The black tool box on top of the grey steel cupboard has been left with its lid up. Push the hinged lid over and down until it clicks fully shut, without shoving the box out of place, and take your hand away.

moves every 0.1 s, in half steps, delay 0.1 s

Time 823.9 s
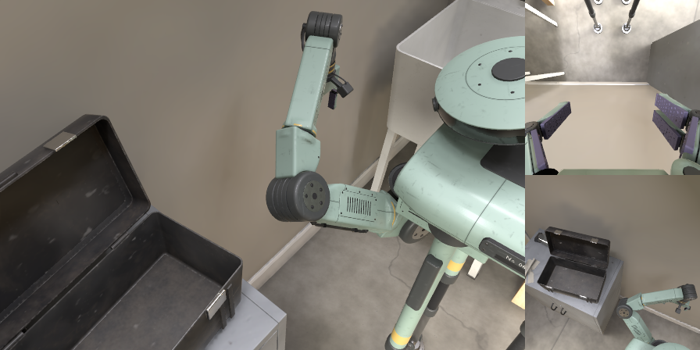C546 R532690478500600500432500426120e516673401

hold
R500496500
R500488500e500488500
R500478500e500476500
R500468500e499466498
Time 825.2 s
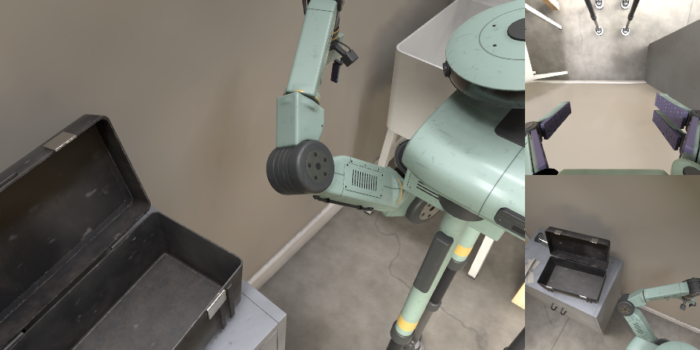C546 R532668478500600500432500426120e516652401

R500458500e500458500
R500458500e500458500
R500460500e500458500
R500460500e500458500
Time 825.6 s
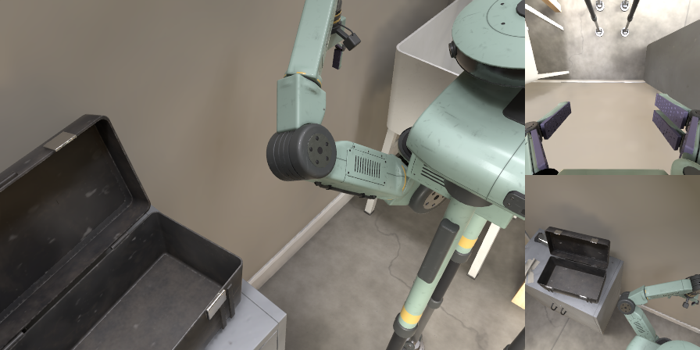C546 R532658478500600500432500426120e516642401

R500460500e500460500
R500460500e500460500
R500460500e500460500
R500460500e500460500
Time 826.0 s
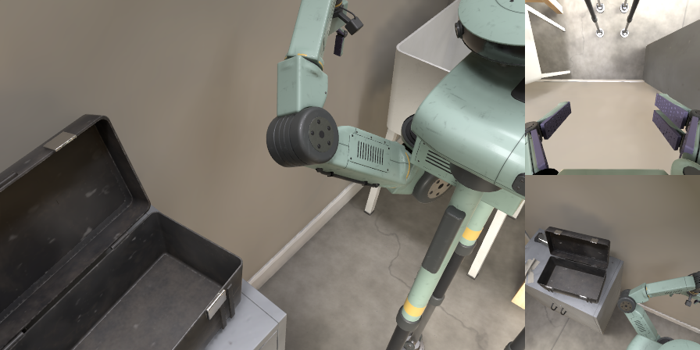C546 R532649478500600500432500426120e516633401

R500462500e500462500
R500466500e499464498
R500476500e499466496
R500486500e499478496
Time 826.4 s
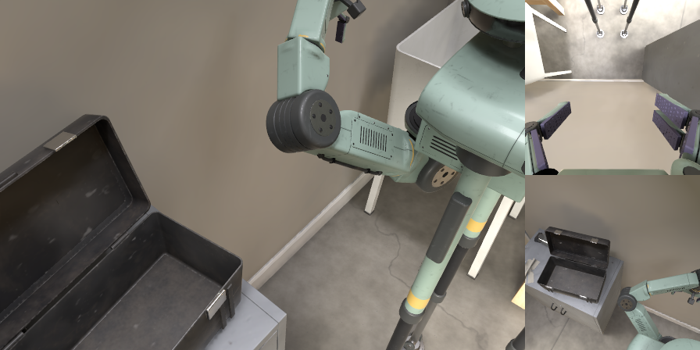C546 R532642478500600500432500426120e516625401

hold
hold
R487508487503496508478
R475518470504492518500
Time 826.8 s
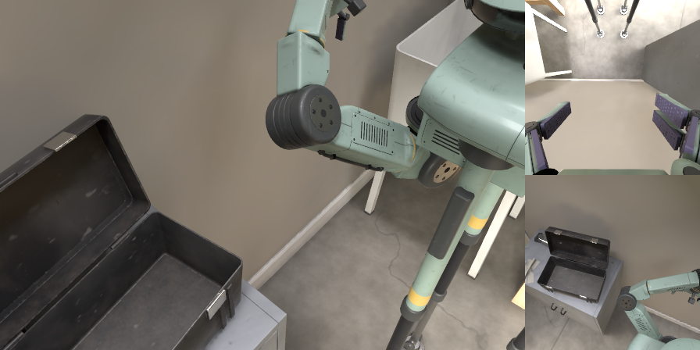C546 R531642477498600501433499426119e516625399

R463526457506488523500
R453526452507486527500
R445520447507484529500
R442514445507482529500e532524431
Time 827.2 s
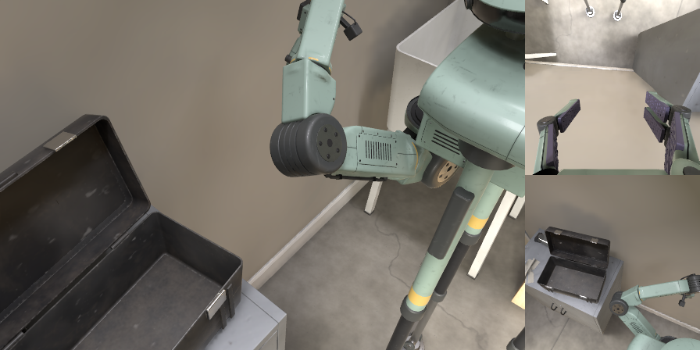C546 R519648465475597505444490418098e518632386

R438508447509480528500e544516429
R436502445509480527500e558508426
R433498442507480527500e569500429
R431492443507478527500e566502438
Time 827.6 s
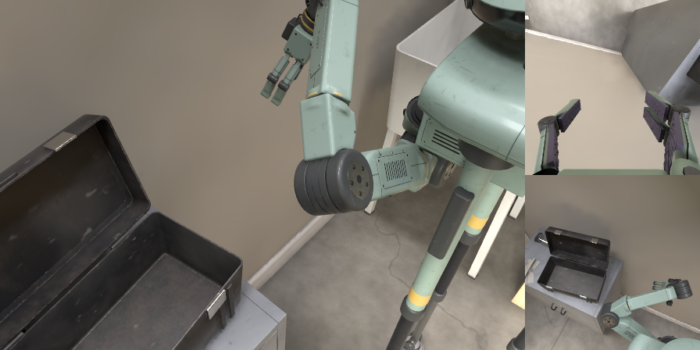C546 R507649454457590506458486410098e531634370

R431488445509478527500e556506452
R427486444507476527500e542514461
R427482444507476527500e530516471
R426478447508476525500
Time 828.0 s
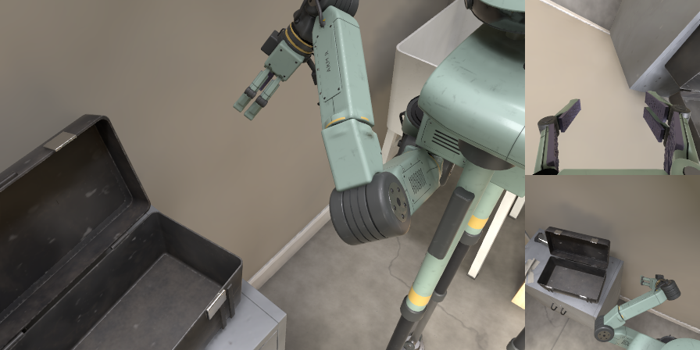C546 R489645440438578501480485403098e540637361

R426476447508474525500
R428474448506474525500
R429472450506474525500
R429472452506474523500
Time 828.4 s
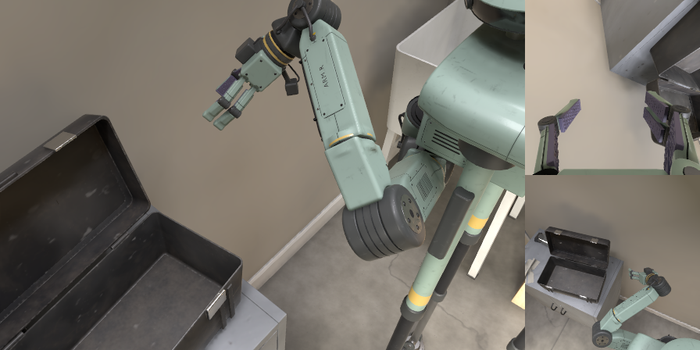C546 R475640430427568493499488401098e544639358

R429472452506472523500
R432470453506472523500
R434470454506472523500
R435472456504472524500e481500513
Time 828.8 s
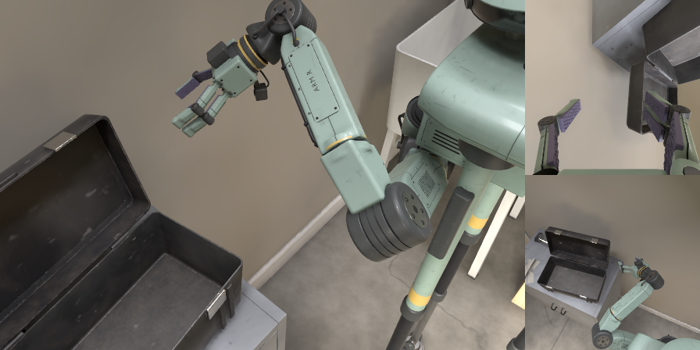C546 R458633418419554477524495403098e545637358

R433472457502472520500e471502516
R431472457502472518500e477492518
R441474461502476518500e481490519
R457480472501482515500e477502514
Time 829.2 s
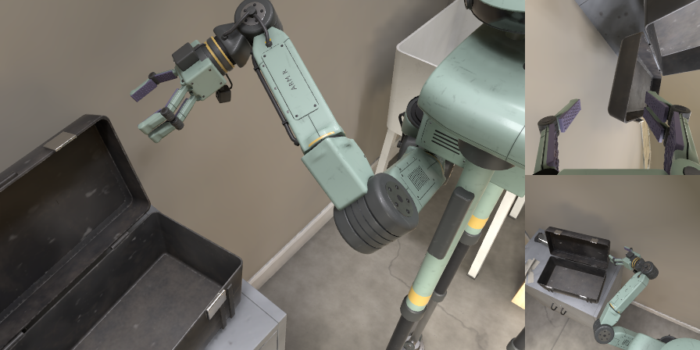C546 R446628410418545464540500409098e540637362

R476490485499490509500e480506511
R491498497499496503500
hold
hold
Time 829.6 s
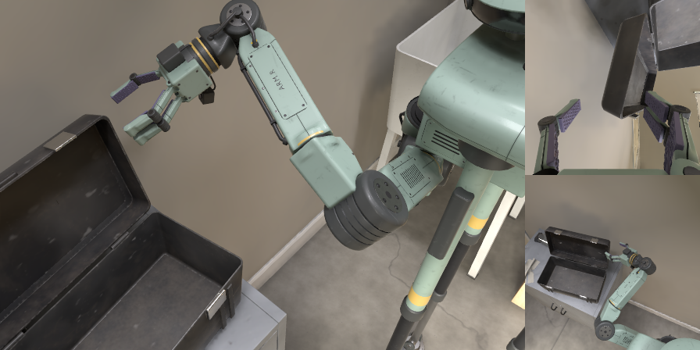C546 R443627408419542459545501411098e537637363

hold
hold
R487506492501490504500
R473512482502480506500
R463516478502474506500
